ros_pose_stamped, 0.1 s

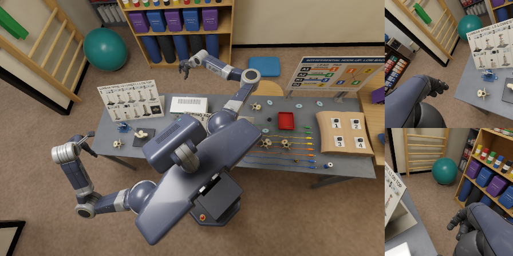R 592 -379 301, 7 37 -93, 98 -19 0, 30, tips 15 15 124, 15 78 125, 6 44 74, -10 40 66, -21 39 60. L 481 290 483, 0 0 -100, -100 0 0, 96, tips 15 12 123, 21 -106 124, 4 -106 125, -13 -107 122, -28 -104 102. Base. Camera -149 33 1305, 38 -18 -91, -67 -73 -14
right_pose: {position: {x: 0.5920, y: -0.3795, z: 0.3008}, orientation: {x: -0.757, y: -0.624, z: -0.148, w: 0.122}}
right_gripper: {position: 0.0303}
right_thumb: {thumb_x: 0.0153, thumb_y: 0.0154, thumb_z: 0.1243}
right_index: {index_x: 0.0153, index_y: 0.0778, index_z: 0.1253}
right_middle: {middle_x: 0.0062, middle_y: 0.0436, middle_z: 0.0742}
right_ring: {ring_x: -0.0099, ring_y: 0.0403, ring_z: 0.0663}
right_little: {little_x: -0.0214, little_y: 0.0391, little_z: 0.0599}
left_pose: {position: {x: 0.4815, y: 0.2902, z: 0.4835}, orientation: {x: 0.707, y: -0.707, z: -0.001, w: 0.001}}
left_gripper: {position: 0.0960}
left_thumb: {thumb_x: 0.0150, thumb_y: 0.0120, thumb_z: 0.1231}
left_index: {index_x: 0.0211, index_y: -0.1057, index_z: 0.1242}
left_middle: {middle_x: 0.0040, middle_y: -0.1062, middle_z: 0.1253}
left_ring: {ring_x: -0.0125, ring_y: -0.1069, ring_z: 0.1216}
left_little: {little_x: -0.0281, little_y: -0.1044, little_z: 0.1022}
base: {forward: 0.0000, left: 0.0000, turn_left: 0.000}

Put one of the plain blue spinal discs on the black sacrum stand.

right_pose: {position: {x: 0.5926, y: -0.3792, z: 0.2498}, orientation: {x: -0.755, y: -0.627, z: -0.147, w: 0.123}}
right_thumb: {thumb_x: 0.0152, thumb_y: 0.0157, thumb_z: 0.1243}
right_index: {index_x: 0.0152, index_y: 0.0775, index_z: 0.1255}
right_middle: {middle_x: 0.0065, middle_y: 0.0437, middle_z: 0.0745}
right_ring: {ring_x: -0.0102, ring_y: 0.0404, ring_z: 0.0665}
right_little: {little_x: -0.0210, little_y: 0.0398, little_z: 0.0599}
left_pose: {position: {x: 0.4813, y: 0.2903, z: 0.4838}, orientation: {x: 0.707, y: -0.707, z: 0.000, w: 0.000}}
